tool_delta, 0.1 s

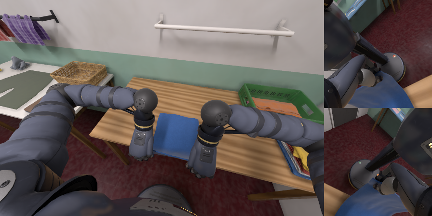R 139 431 105, 4 99 15, -24 16 -96, 0, tips 15 39 124, 22 52 126, 3 52 126, -12 45 121, -28 49 109. L -80 430 161, 4 99 15, 23 -16 96, 0, tips 15 -38 125, 23 -53 126, 4 -51 127, -12 -47 121, -28 -49 110. Base. Head 14 48. Camera 616, 0 74 67, 100 0 0

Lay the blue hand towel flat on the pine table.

R502493519501500501501t502516494i498487495m501494497r500499500l500500500 L500504520499500500500t502484495i497513496m501507496r500500500l500499500 B500500500 E499500
